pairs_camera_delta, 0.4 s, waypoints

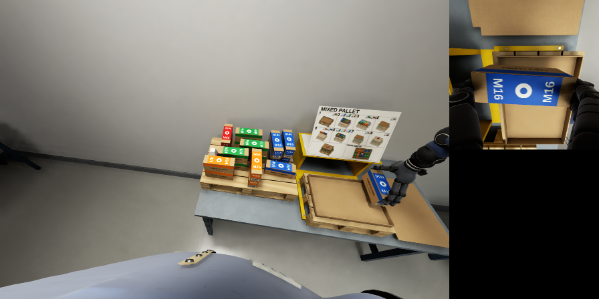R 831 188 837, 1 64 77, -22 75 -63, 152, tips 0 -100 171, 15 98 173, -15 98 173. Base. Camera 992, -1 -64 -76

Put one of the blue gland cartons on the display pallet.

position x=+22 y=+7 z=-3 rotation rx=-0.1 ry=-2.6 rz=-3.7 thumb thumb_x=+0 thumb_y=+14 thumb_z=+6 index index_x=+0 index_y=-13 index_z=+5 middle middle_x=+0 middle_y=-11 middle_z=+5 | base forward=+0 left=+0 turn_left=+0.0
